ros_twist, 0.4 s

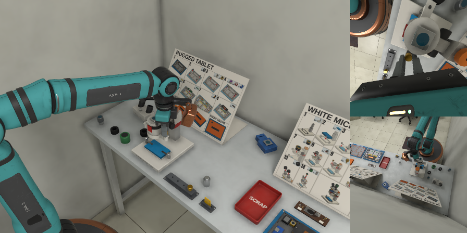R 552 -21 159, 0 5 -100, 76 65 3, 19. Base. Camera 28 -745 934, 49 61 -62, 77 -64 -3

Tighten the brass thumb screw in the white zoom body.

twist: {linear: {x: 0.000, y: 0.001, z: 0.000}, angular: {x: -0.07, y: 0.00, z: -0.38}}
gripper: {position: 0.013}
cmd_vel: {linear: {x: 0.000, y: 0.000}, angular: {z: 0.000}}
